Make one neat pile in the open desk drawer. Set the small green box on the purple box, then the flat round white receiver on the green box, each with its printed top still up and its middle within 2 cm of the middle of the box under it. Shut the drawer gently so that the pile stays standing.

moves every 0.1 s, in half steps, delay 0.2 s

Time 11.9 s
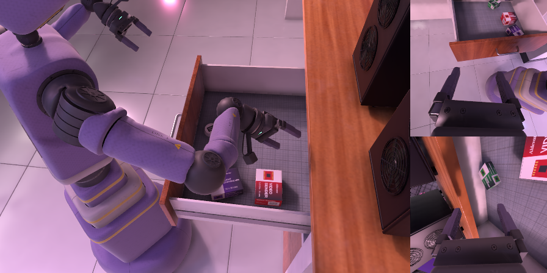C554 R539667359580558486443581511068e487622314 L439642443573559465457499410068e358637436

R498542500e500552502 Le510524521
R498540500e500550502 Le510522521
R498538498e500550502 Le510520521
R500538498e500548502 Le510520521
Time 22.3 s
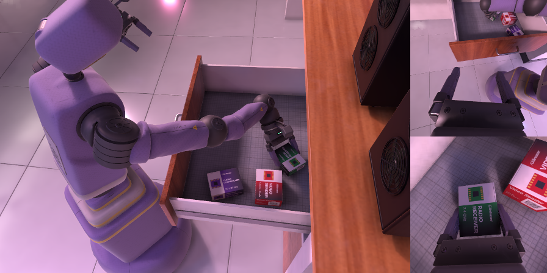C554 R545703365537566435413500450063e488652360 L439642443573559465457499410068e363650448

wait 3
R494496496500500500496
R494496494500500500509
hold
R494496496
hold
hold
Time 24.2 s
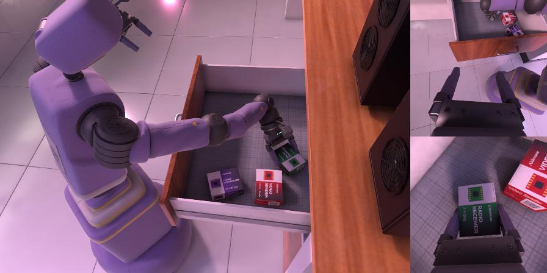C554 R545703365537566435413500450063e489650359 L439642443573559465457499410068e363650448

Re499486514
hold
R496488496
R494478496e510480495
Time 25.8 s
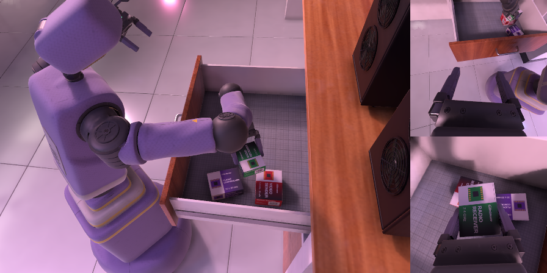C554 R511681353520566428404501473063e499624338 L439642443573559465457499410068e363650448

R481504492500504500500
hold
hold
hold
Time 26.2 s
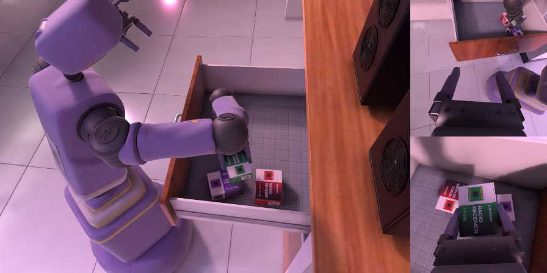C554 R504682351516566427402500478063e499623336 L439642443573559465457499410068e363651449

hold
hold
R500500500
R502502502
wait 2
R500498498
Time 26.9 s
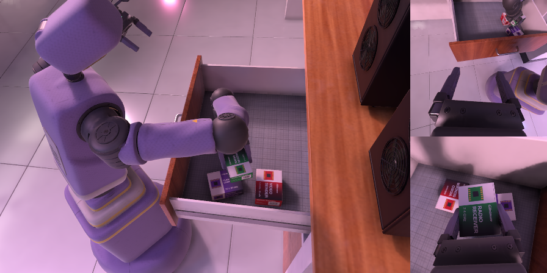C554 R505683351516566427402500478063e499624337 L439642443573559465457499410068e363651449

hold
R496500496
R485506493500502500500
R473512488500504500500
R461524483502506500500
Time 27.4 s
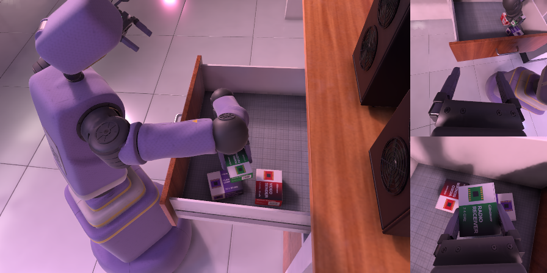C554 R504683351516566427402500478063e499624337 L439642443573559465457499410068e363651449

R457534481502508500500
R467534483
R481530488
R491522493
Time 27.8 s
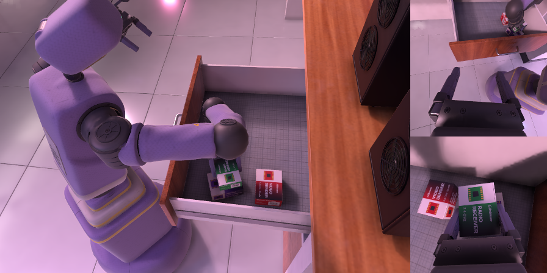C554 R497689347513566426402500482063e499627336 L439642443573559465457499410068e363651449

R496514496500500500510
hold
hold
hold
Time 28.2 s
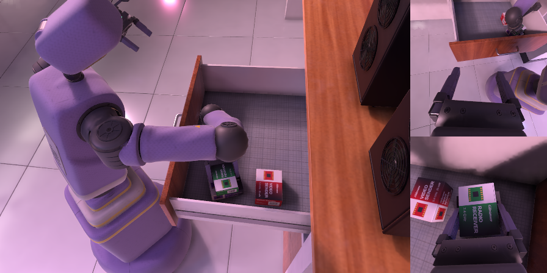C554 R495694346513566426402500483068e499630336 L439642443573559465457499410068e363651449

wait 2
R498488502
R497474510
R496458520502502500500
R497446532502506500500
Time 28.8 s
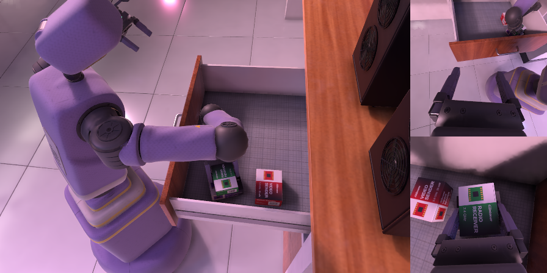C554 R495693347513566426402500483068e499630336 L439642443573559465457499410068e363651449

R500450552502518500500e497466544
R502458570504530498500e493464562
R498468580508536499500e491478567
R491480584508536499500e486488569
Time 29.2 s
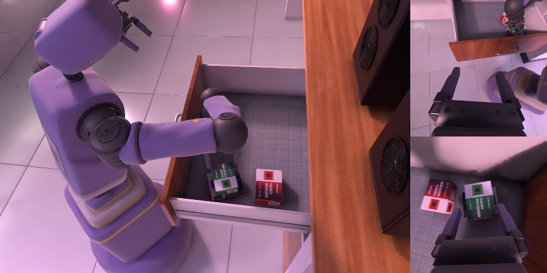C554 R495683354508567427401500489068e499624340 L439642443573559465457499410068e363650448

R485494585508536497500e482502571
R479508583508536497500e478516569
R476524576508536499500
R476534572508536499500
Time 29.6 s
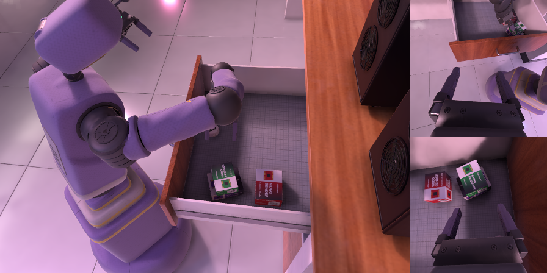C554 R493678373490571431401502516068e496621355 L439642443573559465457499410068e363650448

R478540570508536499500
R482542569508536499500
R485542561508532497500
R488538549508528497500
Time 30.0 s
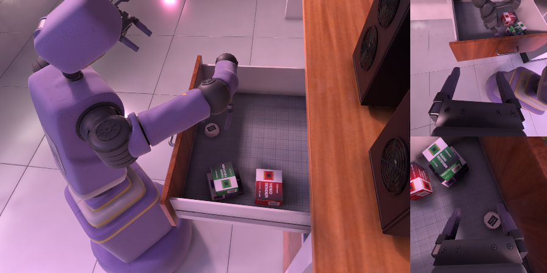C554 R489685390472575439409501542068e491628367 L439642443573559465457499410068e363650448

R490532521504516498500
R492526497
R495514492
R496504494
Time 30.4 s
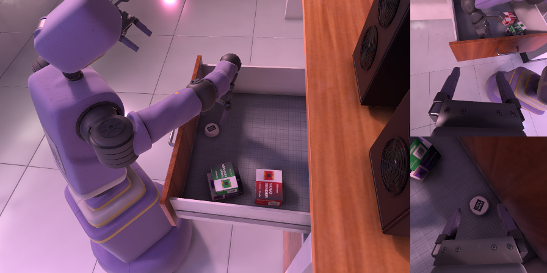C554 R487693401462577449420500559068e483637376 L439642443573559465457499410068e363650448

hold
hold
hold
hold
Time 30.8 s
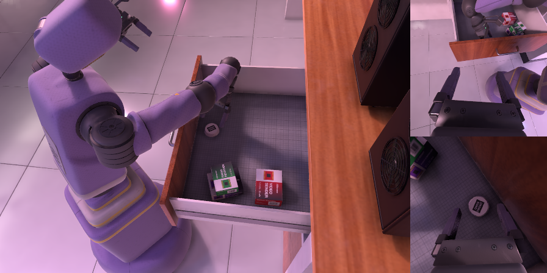C554 R486695401463577449419500559068e482638376 L439642443573559465457499410068e363650448

R497496492
R495496490
hold
hold
R497508492502504500500
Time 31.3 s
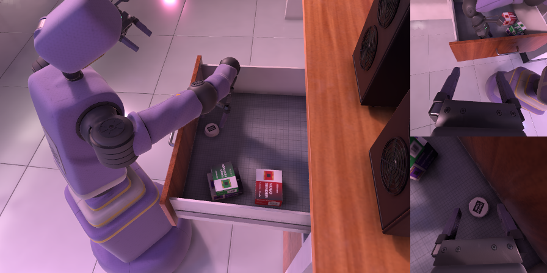C554 R486695400463578449419500559068e483637376 L439642443573559465457499410068e363650448

R495518488502508500500
R493528483502508498500
R491534483500506498500
R491528487500504500500
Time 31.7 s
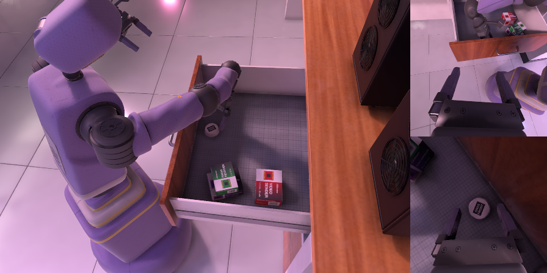C554 R486698399461578451422500562068e484638374 L439642443573559465457499410068e363650448

R493516491
R494506494
R496500494
hold
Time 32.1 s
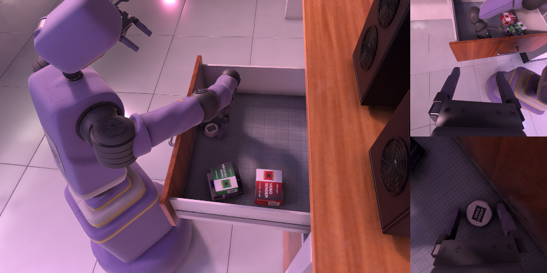C554 R484704398460578452423500564068e484642373 L439642443573559465457499410068e363650448

R498498496500500500497
hold
hold
R496498494502500500497
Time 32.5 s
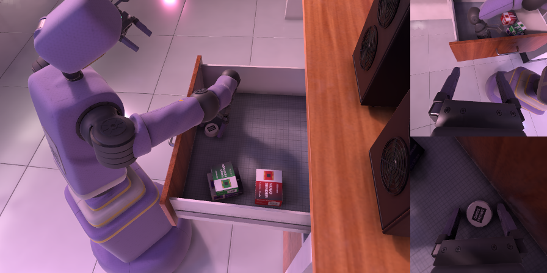C554 R484704397460578452423500564068e484642373 L439642443573559465457499410068e363650448

hold
R498496496500500500497
hold
R496498496500500500497
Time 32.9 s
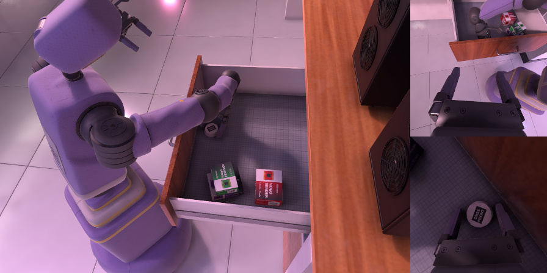C554 R484704397460578452423499564059e485642372 L439642443573559465457499410068e363650448

hold
R498498494500500500497
hold
R498498496500500500497
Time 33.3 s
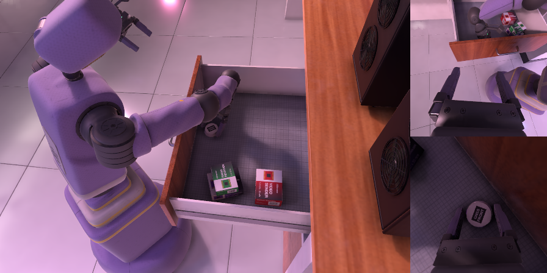C554 R484704397460578452423500564053e484642373 L439642443573559465457499410068e363650448

hold
R496496496500500500497
hold
R496498496502500498497
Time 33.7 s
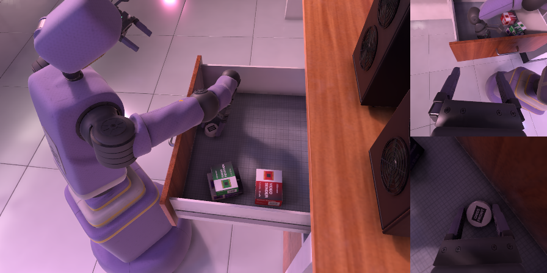C554 R484704397460578452423500564050e484642373 L439642443573559465457499410068e363650448

R498498496502500498497
R498496494500500500500
R498496496500500500497
R498498496
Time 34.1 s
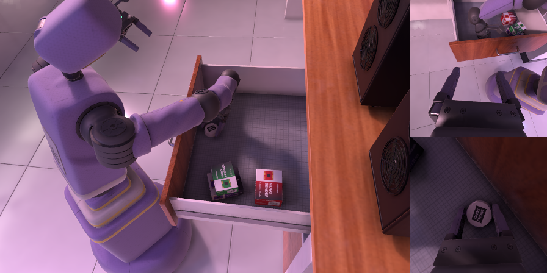C554 R484704397460578452423500564049e485642372 L439642443573559465457499410068e363650448

hold
R496496496
R496486496
R498474496500498500500e504482504
R500462494500490500500e508474505
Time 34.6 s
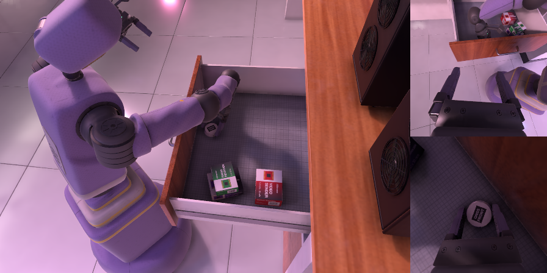C554 R484703397460578452423500564049e485642372 L439642443573559465457499410068e363650448

R501452492500480500500e508470501
R504444480500472500500e515462491
R505440468500468500500e520456481
R505444456500466502500e520456472
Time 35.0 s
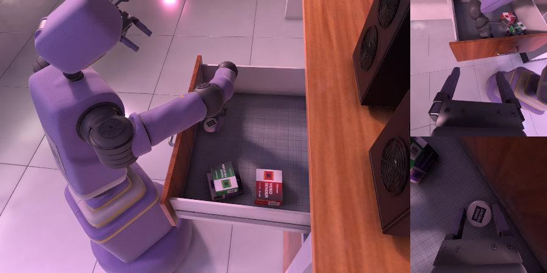C554 R485695397466578448417500555049e487636371 L439642443573559465457499410068e363650448

R508452448500466502500
R509460441500466500500
R509468437498464500500
R511476433498464500500
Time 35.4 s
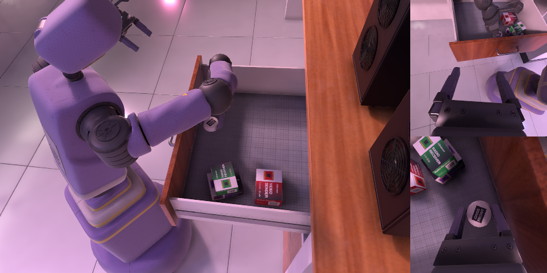C554 R486684387480579442405500533049e492625364 L439642443573559465457499410068e363650448

R512482431500464500500
R510488431500464500500
R510492431498466502500
R512498431498466502500
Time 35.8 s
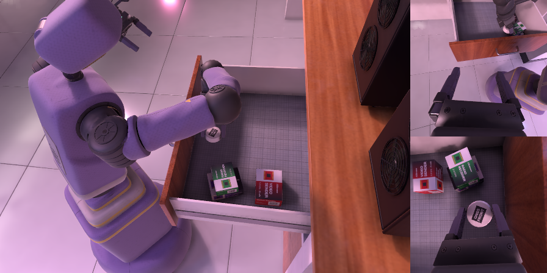C554 R489679373497579439400500506049e497619352 L439642443573559465457499410068e363650448

R513502433498466500500e504490452
R511506439498468500500
R510506449500474500500
R507506464500482500500
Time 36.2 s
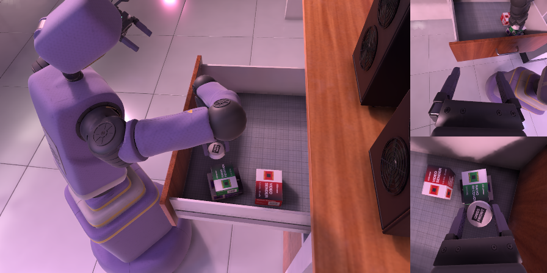C554 R491679359512578439402500480049e498616340 L439642443573559465457499410068e363650448

R504504478500488500500
R501502490
hold
hold
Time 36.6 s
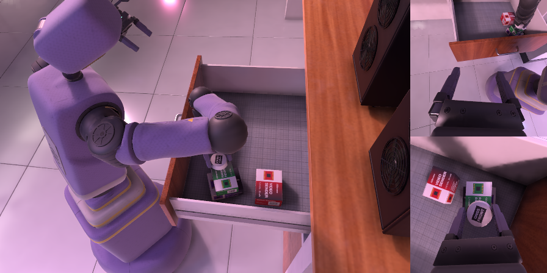C554 R493680352520579441405499468049e498617332 L439642443573559465457499410068e363650448

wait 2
R500500500
R500500502
R500500500
hold
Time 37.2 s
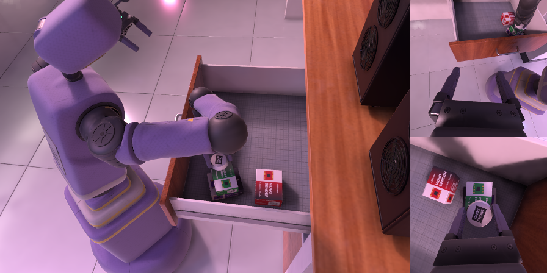C554 R493680352520578441405499468049e498617332 L439642443573559465457499410068e363650448

hold
R501502492500496500500
R503504484500492498500
R506510474500492498500
R507516466500494500500
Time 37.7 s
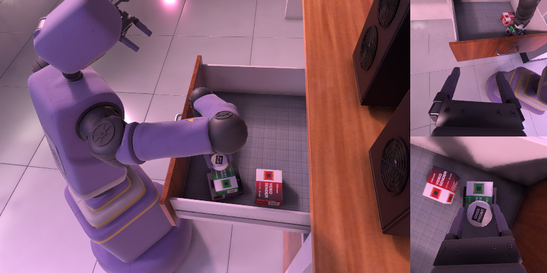C554 R493681352520578441406499467049e498617332 L439642443573559465457499410068e363650448

R508518471500496500500
R508518479
R505514488
R502512494500500500519
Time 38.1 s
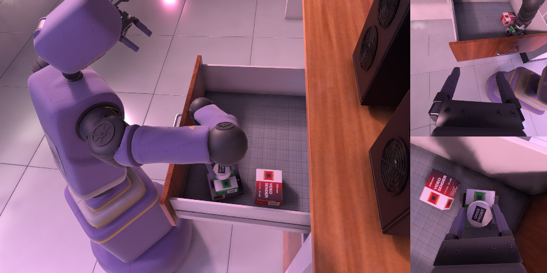C554 R495684346523578442407500462049e498619327 L439642443573559465457499410068e363650448

hold
hold
hold
hold
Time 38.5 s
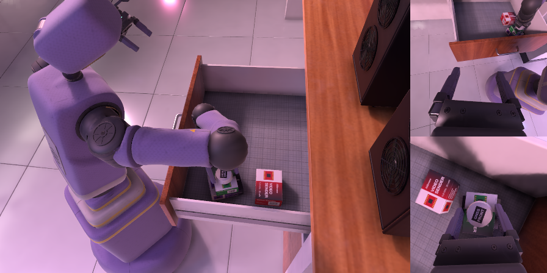C554 R496687344523578442407500462066e498620326 L439642443573559465457499410068e363650448

hold
R498488504
R495476510500498500500
R492462523502494500500
R489454541502486500500
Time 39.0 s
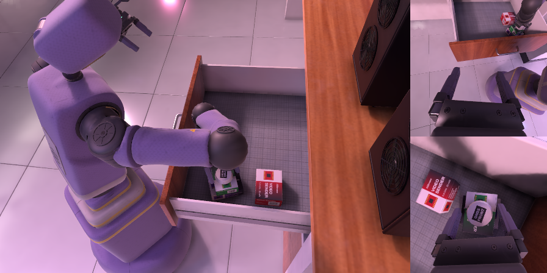C554 R496686345524578442407500462068e498620326 L439642443573559465457499410068e363650448

R481452563502478502500
R472452580502470504500e498466576
R463454585502466504500e491462584
R457458585504466502460
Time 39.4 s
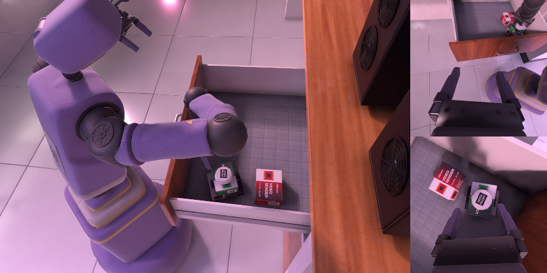C554 R493677354529579446412500453068e498615333 L439642443573559465457499410068e363650448

R451462582504466504460e473464584
R447466582504466504460e463460583
R443470582504466504460e460470579
R439476583504466504460
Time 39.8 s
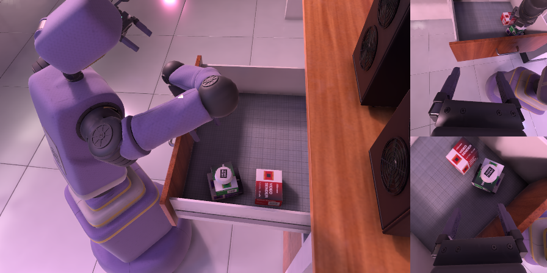C554 R484667373539581456427499432064e494607351 L439642443573559465457499410068e363650448

R439484583506466504465
R437494581506466504500
R440516575504466504500
R447540566504466504500
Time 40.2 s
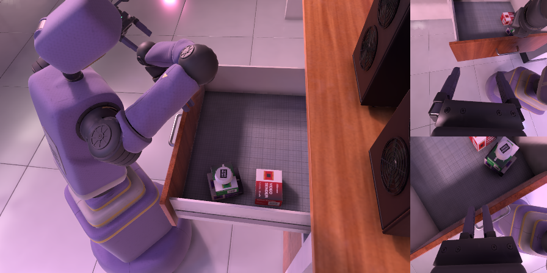C554 R472662392547583469447499415006e485602368 L439642443573559465457499410068e363650448

R471560540506468504500e477534538
R493568513504474504500
R502554498504480502500
R504534494502488502500
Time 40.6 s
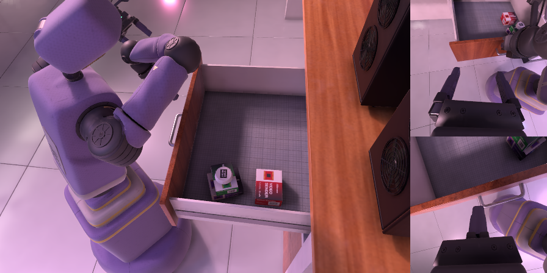C554 R461670405551584483469499405000e476607380 L439642443573559465457499410068e363650449

R502516494502494502500
hold
hold
hold
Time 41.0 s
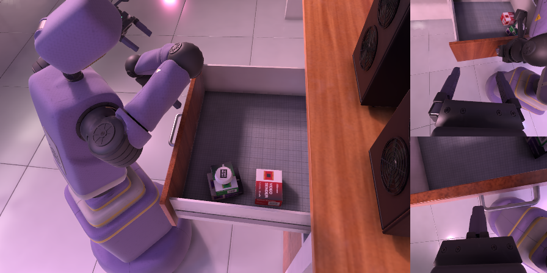C554 R462678405551585489479500402000e477611381 L439642443573559465457499410068e363650449

R512500505500500502500
R523500510502502504500
R527500510502502506500
R527500508502500506500
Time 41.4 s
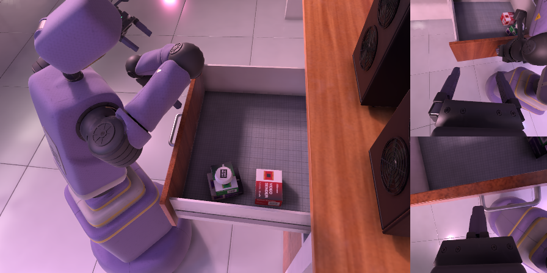C554 R463678406550586490479500402000e478612380 L439642443573559465457499410068e363650449

R530500502500500502500
R537498495500500496500
R547498492500500494500
R557498489499500492500
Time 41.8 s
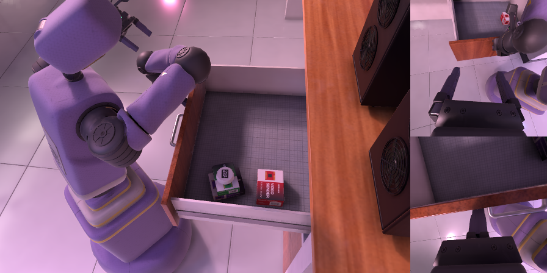C554 R469679408547588489478500402000e482612377 L439642443573559465457499410068e363650449

R569498485499500490500
R580498484499500490500
R583498485499500490500e518498471
R583498485497500490500e516498473
